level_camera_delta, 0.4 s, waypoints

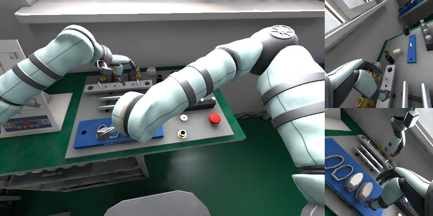R -61 370 205, -1 100 -3, -15 2 99, 52, tips 13 6 105, 21 71 106, 5 70 105. L -119 347 386, 13 99 0, -57 7 -82, 46, tips 13 -10 104, 20 -69 105, 5 -69 105. Base. Head -9 41. Camera 455, 3 82 57, 100 -4 0

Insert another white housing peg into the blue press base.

R547472507502500498507t500497500i500503500m500505500 L557513602506422489501t500500500i500500499m500500500 B500500500
